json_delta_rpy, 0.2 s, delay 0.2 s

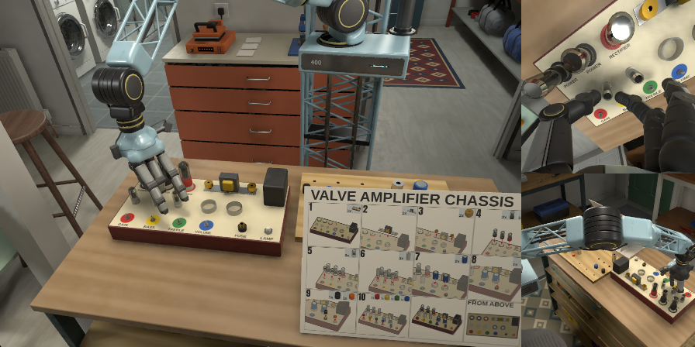R 772 -375 116, 3 6 -100, 43 90 7, 23, tips 0 -24 174, 30 99 175, 0 22 177, -30 98 175. Base. Camera 1363 160 708, -74 -29 -61, -33 94 -5

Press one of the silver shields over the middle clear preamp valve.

{"arm": {"position": {"x": -9.5, "y": 43.0, "z": 6.0}, "grip": 0.32, "index": {"index_x": 0.0, "index_y": 6.1, "index_z": -4.8}, "ring": {"ring_x": 0.0, "ring_y": 7.7, "ring_z": -6.2}}}
